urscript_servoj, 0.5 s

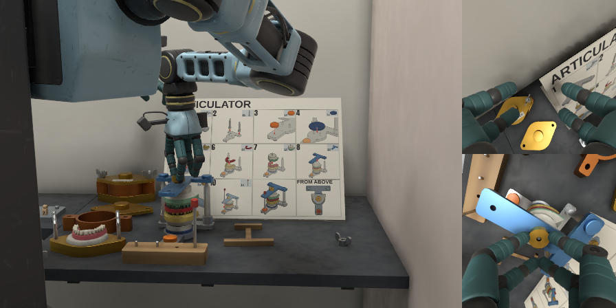R joints 65 -3 -88 82 62 -91 21, 380 106 135, 4 -2 -100, 44 90 0, 22, tips 19 -19 130, 19 19 131, -19 6 126, -19 -7 126. L joints 81 78 -87 126 -130 68 -33, 512 320 270, 60 12 -79, 5 -99 -11, 49, tips 18 33 116, 19 -33 116, -19 -32 116, -19 32 116. Torso joints 844. Base. Camera -428 -743 398, 73 65 -19, 66 -75 -1
servoj([1.1338, -0.0555, -1.5325, 1.4350, 1.0887, -1.5847, 0.3618]) # right
rq_move(206) # right
set_thumb([0.019, -0.019, 0.130]) # right
set_index([0.019, 0.019, 0.131]) # right
set_middle([-0.019, 0.006, 0.126]) # right
set_ring([-0.019, -0.007, 0.126]) # right
servoj([1.4091, 1.3648, -1.5258, 2.2032, -2.2711, 1.1923, -0.5729]) # left
rq_move(143) # left
set_thumb([0.018, 0.033, 0.116]) # left
set_index([0.019, -0.033, 0.116]) # left
set_middle([-0.019, -0.032, 0.116]) # left
set_ring([-0.019, 0.032, 0.116]) # left
set_torso([0.844])
set_base([0.000, 0.000, 0.0000])

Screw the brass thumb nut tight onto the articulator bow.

servoj([1.1439, -0.0576, -1.5354, 1.4341, 1.0988, -1.5785, 0.2770]) # right
rq_move(238) # right
set_thumb([0.019, -0.012, 0.129]) # right
set_index([0.019, 0.008, 0.127]) # right
set_middle([-0.019, 0.008, 0.128]) # right
set_ring([-0.019, -0.009, 0.128]) # right
rq_move(142) # left
set_thumb([0.019, 0.032, 0.116]) # left
set_ring([-0.019, 0.032, 0.117]) # left
